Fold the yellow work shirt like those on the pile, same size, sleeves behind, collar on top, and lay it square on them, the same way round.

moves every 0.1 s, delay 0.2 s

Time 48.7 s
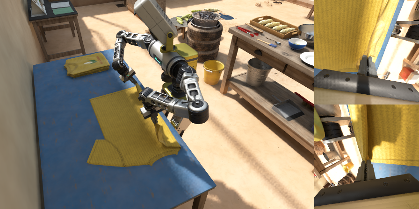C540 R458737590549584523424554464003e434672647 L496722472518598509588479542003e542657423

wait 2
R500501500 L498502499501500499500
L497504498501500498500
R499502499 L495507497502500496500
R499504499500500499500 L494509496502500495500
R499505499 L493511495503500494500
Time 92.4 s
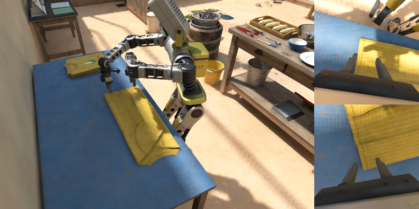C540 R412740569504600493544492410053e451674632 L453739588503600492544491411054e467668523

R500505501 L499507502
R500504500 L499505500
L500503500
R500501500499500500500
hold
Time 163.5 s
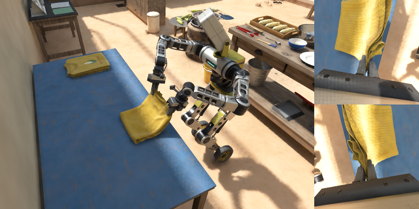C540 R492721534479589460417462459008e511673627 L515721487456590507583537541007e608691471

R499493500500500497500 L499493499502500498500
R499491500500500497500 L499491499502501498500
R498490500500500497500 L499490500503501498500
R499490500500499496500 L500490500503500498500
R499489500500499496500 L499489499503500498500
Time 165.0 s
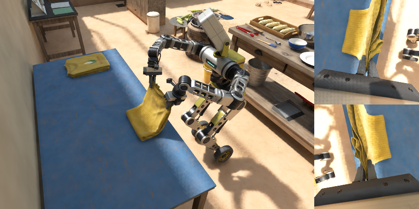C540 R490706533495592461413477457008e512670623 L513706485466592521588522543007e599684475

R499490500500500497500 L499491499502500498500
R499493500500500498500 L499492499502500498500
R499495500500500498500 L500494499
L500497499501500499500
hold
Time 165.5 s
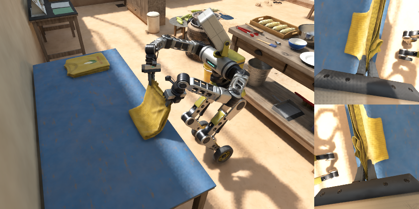C540 R489702533501592461412482456008e514669620 L513702485469592524588518544007e595681477

hold
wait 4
R500498500 L500499500
R500495500e501494500 L500495500e501494500
R501489500e501488501 L500489500e501488500
R501483501e500483501 L501483500e501483500
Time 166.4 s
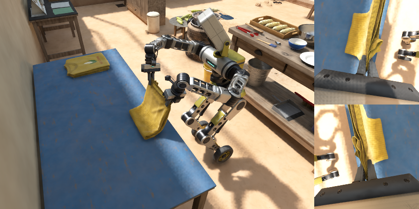C540 R489701533501592461412483456008e514669620 L513701485470592525588517544007e595681478

R500479501e500480500 L501480500e500480500
R499475500e501477499 L500475500e499477501
R500472500e502475498 L500472500e498475502
R500475500e501477499 L500475500e499477501
R500479501e500479500 L500478500e500478500
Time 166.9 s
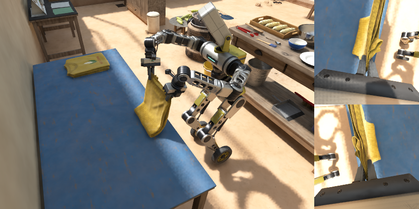C540 R489690533501592461412483456008e514660620 L513690485470592525588517544007e595671478

R500480500e500479500 L500479500e500479500
R500479500e500479500 L500478500e500479500
R500478500e500478500 L500478500e500478500
R500478501e500478501 L500479500e501478500
R500478501e500478500 L500479500e501478500
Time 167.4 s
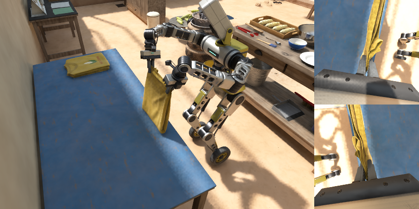C540 R489678533501592461412483456008e514648619 L513677485470592525588517544007e594659478

R500479500e500479500 L501479500e501479500
R500478500e500478500 L501477500e500478500
R500478500e500478500 L500478500e500478500
R501477500e500477500 L500477500e500477500
R500478500e500477500 L500478500e500477500
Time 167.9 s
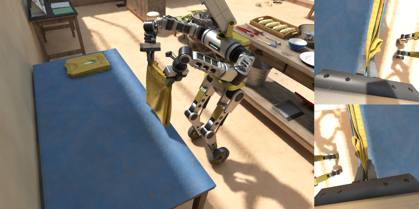C540 R489666533501592461412483456008e514636619 L513666485470592525588517544007e595647478

R500478500e500478500 L500478500e500478500
R500481501e499480501 L500481500e501480499
R500487501e499483502 L500486500e502484499
R500493500e499490501 L500493500e501491499
R500497500
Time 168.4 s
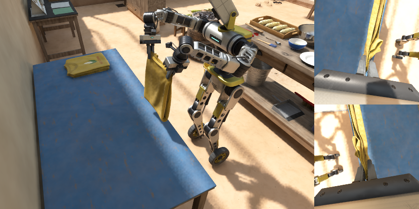C540 R489655533501592461412483456008e514624620 L513655485470592525588517544007e595635478

hold
hold
L501498500
hold
hold
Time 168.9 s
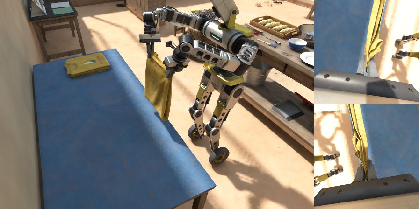C540 R489654533501592461412483456008e514621620 L513654485470592525588517544007e595633478

hold
hold
hold
hold
hold
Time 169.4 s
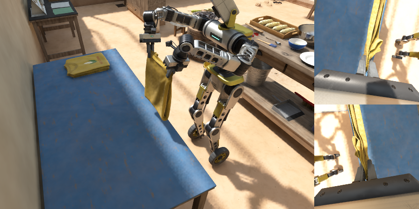C540 R489654533501592461412483456008e514621620 L513654485470592525588517544007e595633478

hold
hold
hold
hold
R502500503 L502500503
R503500507 L503500506
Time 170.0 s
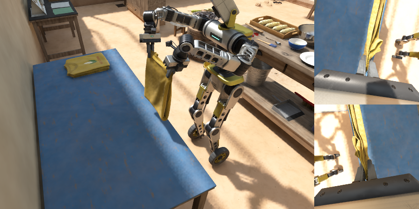C540 R489654533501592461412483456008e514621620 L513654485470592525588517544007e595633478

R504499510 L505499510
R506499512 L506499512
R508499515500500500500 L508500515
R509500518 L509500518
R510500521 L510499521
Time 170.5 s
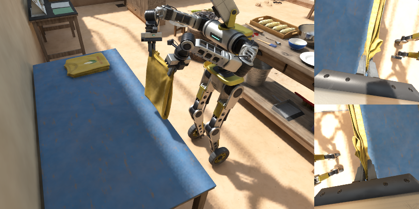C540 R491654538501592461412483456008e512621625 L515654489470592525588517544007e597634477

R511499524500500500500 L511499523500501500500
R512499526 L513500525
R514499528 L514500528500500500500
R515500530 L515499529
R515500531500500500500 L515499530500500500500
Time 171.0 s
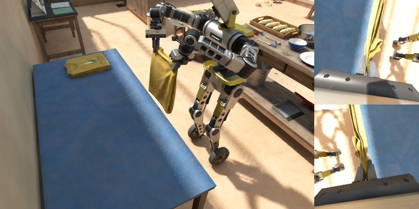C540 R497654548500592460412482457008e510621639 L521654500469592525588518543007e601635474

R515500530 L515499531
R514499530 L515500531
R514499531 L515500530
R515500531 L515500530500500501500
R515500531e509501530 L515499530e501494501
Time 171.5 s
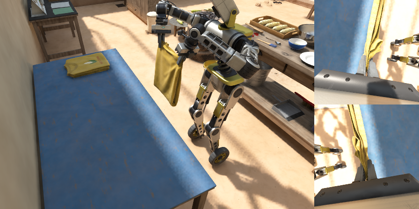C540 R505654566500592460412481457008e511622656 L529654518469592524588518543007e603635474

R515500531 L515499530e499492502
R515500530500500501500 L516500530
R515500530 L515500531
R515499531 L515500531
R515500531 L515500530
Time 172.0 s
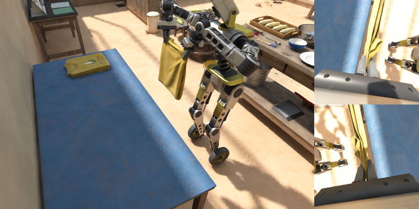C540 R514654583499591459412480457008e516624672 L538654534468592524588520543007e603632474

R514500530 L515500529
R514500529 L514499528500500500500
R513500526 L513499527
R512500524 L512500524
R510500521 L511500521500501500500
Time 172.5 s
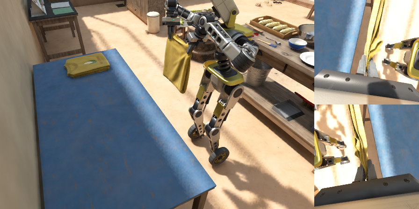C540 R521654597499591459412480457008e524629687 L545654549468592524588520544007e598628478

R509500519 L509500519
R508499516500500500500 L508500516500500500500
R507500514 L507500513
R505500511 L506500510
R503500508 L504500507
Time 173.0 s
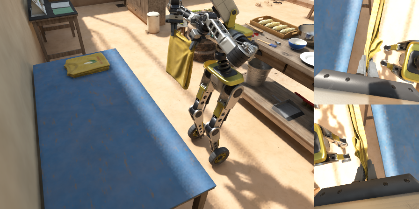C540 R527654609499591459412479457008e531633696 L550654560467592523588521543007e592624482

L502499504
R501500501
hold
hold
hold
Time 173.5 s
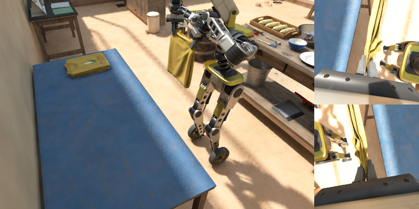C540 R528654612499591459412479457008e533635699 L552654563467591523588521543007e590622484

hold
B501500499
B501500494
B500500486
B499500477
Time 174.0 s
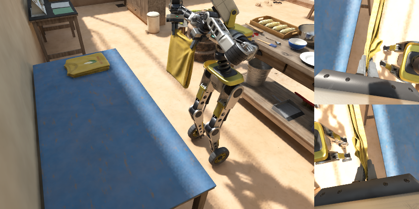C540 R528654612499591459412480457008e533635699 L552654563467591524588521543007e590622484

L500500501 B500500470
R500499501 B500500463
B500500456
R500500501 B500500449
B500500443
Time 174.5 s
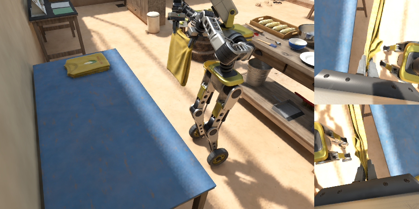C540 R530654621494591460408480467008e543635706 L548654570470591527592520533007e580622487

B500500437
L500500500500501500500 B500500432
B500500428
B500500424
B500500421
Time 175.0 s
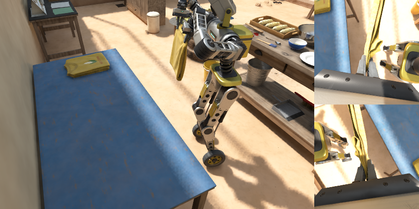C540 R536654638486591462403480486007e569635719 L544654585476592533597520514007e556622497

B500500419
B500500417
R501499501 L501499500 B500500416
B500500416
B500500416
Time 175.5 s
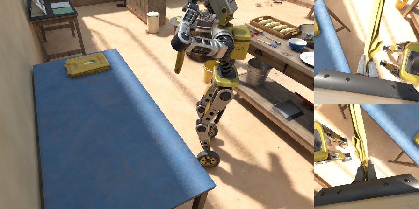C540 R554654662475591468404480518007e607635728 L544654609488592539596520481007e529623519

R500500500 L500500500 B500500418
B500500420
B500500423
B500500426
B500500431
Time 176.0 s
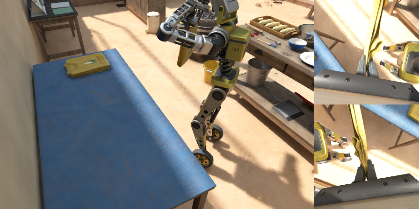C540 R577654678466591477414480547007e647635725 L551654631501592540586520453007e510622550

B500500436
R499500500501500500500 B500500441
B500500447
B500500453
L499500499 B500500460
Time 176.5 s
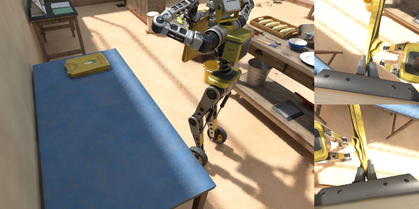C540 R597654685462591487428479566007e678635713 L561654646510592539572520433007e501622578

B500500468
B500500476
B500500483
R499500499 B500500491
B502500497
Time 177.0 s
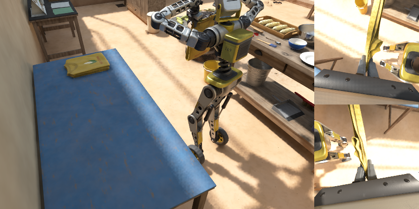C540 R609654687460591492437479575007e694635703 L567654652515591537563520425007e499623594

B507500500
B514500500
L499500501500500500500 B522500500
B530500500
L499500500 B537500499
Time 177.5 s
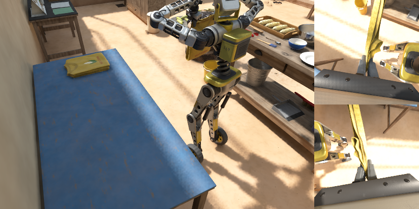C540 R607654690460591493437479575007e693635704 L565654655515591537562521424007e497623599

B544500499
B550500499
B555500499
B559500499
B563500499
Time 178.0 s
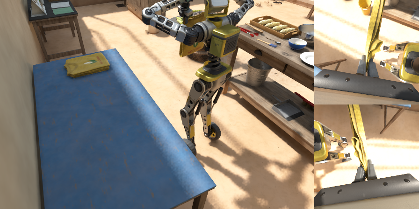C540 R594654705460591493438479575007e680635720 L553654670515591538562521424007e484622615

B567500498
B569500498
R500500501 B571500499
B572500499
B572500499
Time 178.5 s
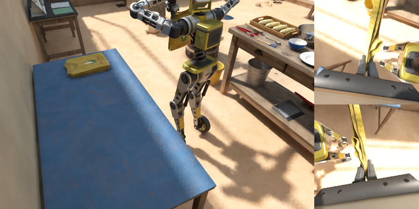C540 R573654732460591493438479576007e659635746 L531654698516591537562521424007e462622642

B571500499
B570500499
B567500498
B564500498
B560500499
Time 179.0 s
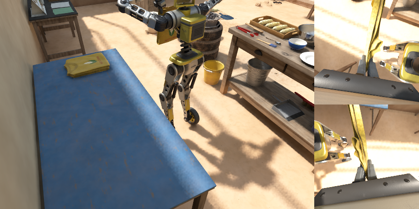C540 R546654765460591493438479576007e634635776 L504654731516591537561520424007e437623672

B555500499
B549499499
B544499499
B538500500
B530501500
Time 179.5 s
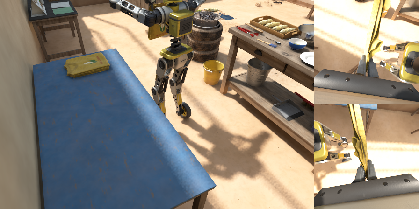C540 R528654788460592493439479576007e615635800 L486654754516591537561520423007e418623698

R500499499 B523500499
B516500499
B508500500
B502500502
B501500508
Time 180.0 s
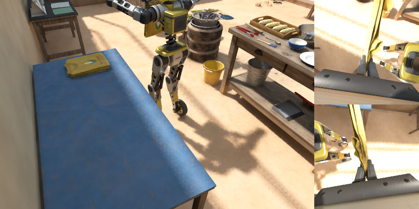C540 R520654799460592493439479576007e606635812 L477654765516591537561520423007e408623710

B503500516
B506500525
B508500532
B509500540
B510500547
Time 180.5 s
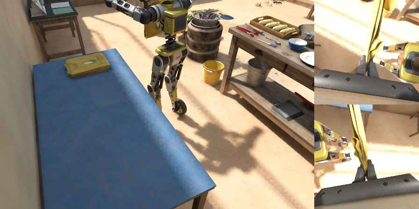C540 R514654800461591491435479573007e600635816 L473654763514591538565521427007e407623706

R499500500 B511501554
B513501559
L499500499 B514501565
L499500499500499500500 B515501570
B516501574
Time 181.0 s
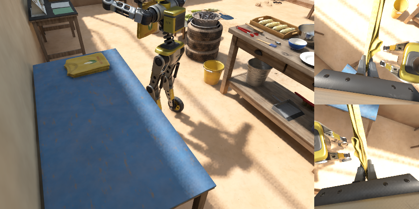C540 R492654800463591483422479559007e575635833 L460654756506591540578521441007e406623688

B516501577
B517501581
B517501583
B518502584
B518502583
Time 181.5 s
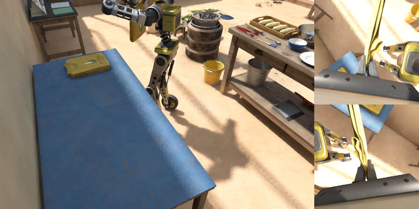C540 R461654793469591474408479534007e533635848 L442654742494591540592521466007e410623662

R500499499500499500500 B518501583
B517501582
B517501580
B516501577
R500500500 B516501574
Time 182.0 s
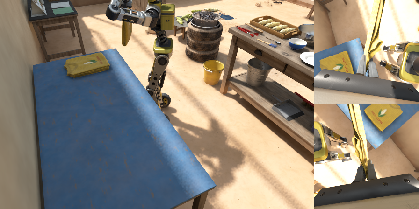C540 R431654775480591465402479503007e482635850 L429654721482591536598521496007e424623635

B515501569
B514501564
B512501558
B511501552
B509500546
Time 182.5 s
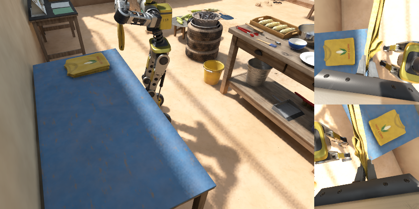C540 R411654754489591461405479478007e440635839 L424654701473591531595521521007e441623616

B508500539
B507500531
L500500501 B505500523
R500500501 B503500515
R501500502500501500500
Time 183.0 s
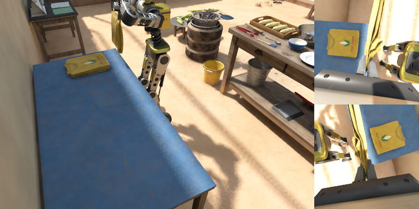C540 R403654740495591460409479464007e417635827 L423654690469591526591521535007e454623607

hold
hold
hold
hold
hold
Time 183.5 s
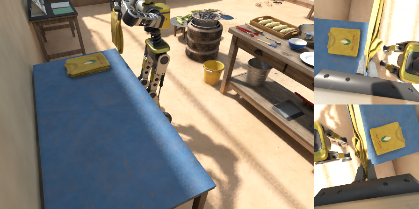C540 R402654739495592460409480463007e414635825 L423654689469591526591521537007e456622607

hold
hold
L500500500
hold
hold
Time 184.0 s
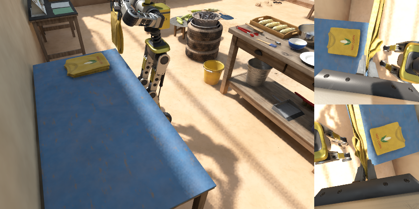C540 R402654739495591460409479463007e414635825 L423654689469591526591521537007e456622607

B503500501
B513500504
B527500508
B534500511
B529500509
B514500505
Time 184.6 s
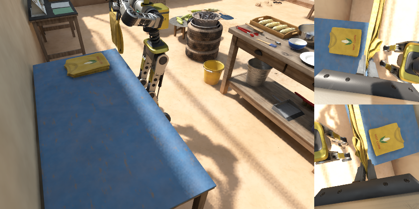C540 R398654736496591460410479462007e408635822 L419654686468591525590521538007e452622604

B503500501
hold
B501500500
B503500501
B505500502
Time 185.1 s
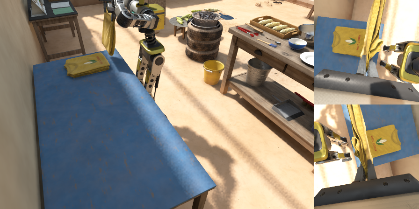C540 R390654731497591460410479461007e398635818 L412654682468591525589521540007e447622601

B505500502
B506500502
B507500502
B508500502
B508500502
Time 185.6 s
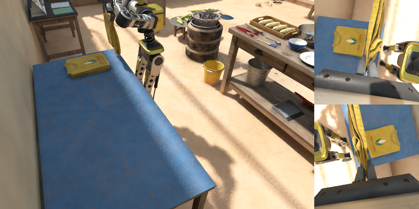C540 R388654730497591460411479460007e396635816 L410654680468591525589521540007e446622599

B508500503
B509500503
B510500503
B510500503
B510500503
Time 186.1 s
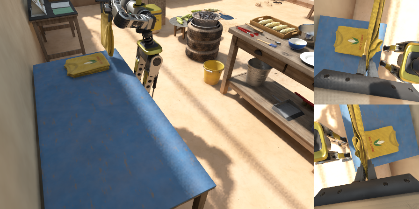C540 R383654727497591460411479459007e391635814 L406654678468591524589521541007e443622597

B511501504
B511501504
B511500503
B511499503
B511500504
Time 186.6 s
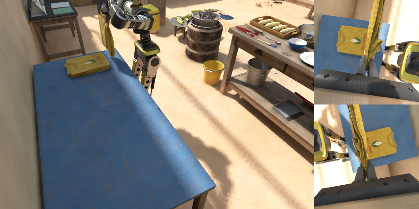C540 R378654723498592460411479458007e384635810 L401654674467591524588521542007e439622594

B510500504
B510500503
B510500503
B510500503
B509500503
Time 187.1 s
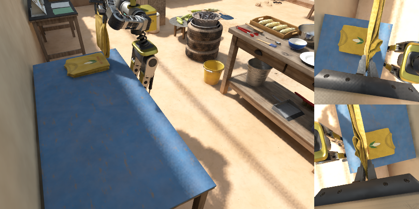C540 R373654720498592460412480457007e378635807 L397654671467591524588520543007e435622592

B508500503
B508500502
B507500502
B507500502
B506500502
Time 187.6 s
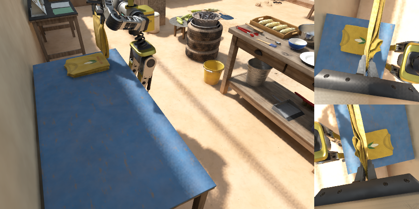C540 R368654717499591460412479456007e373635804 L393654668467591523587521544007e432622589

B505500502
B504500501
hold
B502500501
hold
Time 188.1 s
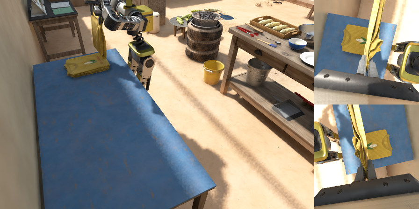C540 R366654715499592460413480456007e369635802 L390654667467591523587521545007e430622588

hold
hold
hold
hold
hold
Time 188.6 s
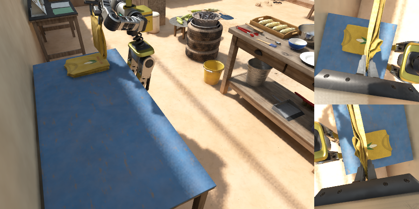C540 R365654714499592460413479455007e369635801 L390654666467591523587521545007e430622587

R500500500
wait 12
R501500501 L501500501
R503500502 L503500501
R505500503 L504500502
R506500503 L506500503
R507500504500500499500 L507500504500500499500
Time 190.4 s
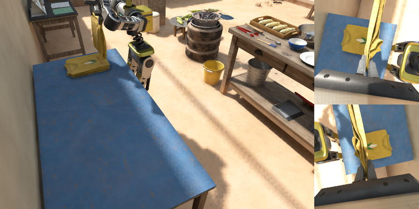C540 R365654714499592460413480455007e369635802 L390654666467591523587521545007e430622587

R507499505 L507499504
R507499505 L507499504
R508500505 L508500504501500500500
R508500504 L507500503
R506499504 L506500503
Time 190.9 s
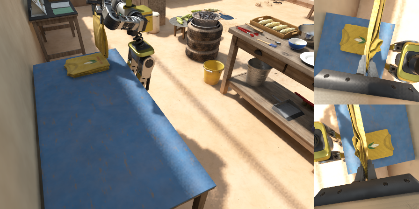C540 R369654717500591460413480456007e371636803 L394654668467592523587520545007e430621588

R505500503501500499500 L505499502500500499500
R503500502 L504499502
R501500501
hold
hold
